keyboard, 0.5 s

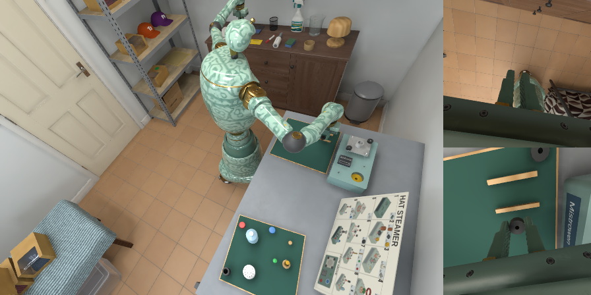R 378 1014 689, 1 100 0, 89 0 -45, 24. L -1 839 1731, -1 100 0, 85 1 -53, 11. Base. Camera 1072, -16 81 56, 98 19 0

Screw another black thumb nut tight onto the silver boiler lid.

R> d61 r53 s23 q19 x6
